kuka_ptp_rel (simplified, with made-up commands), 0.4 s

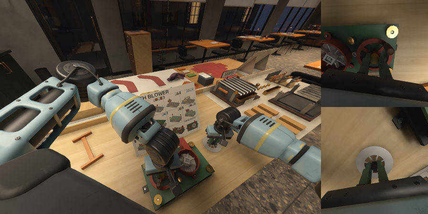R joints 98 20 -88 69 -104 81 -146, 589 -125 21, 1 0 -100, -28 96 0, 17. L joints 122 24 -113 130 82 -70 -43, 325 78 90, 0 0 -100, -52 85 0, 23. Torso joints 423. Base. Camera 184 30 560, 71 27 -65, 36 -93 0

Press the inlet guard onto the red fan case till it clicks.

R: PTP_REL {A1 -0.04, A2 -0.03, A3 0.00, A4 -0.12, A5 0.01, A6 -0.03, A7 -0.08}
R: GRIP(0.5)
L: PTP_REL {A1 -0.04, A2 0.01, A3 -0.01, A4 -0.09, A5 0.06, A6 0.06, A7 -0.17}
L: GRIP(40.0)
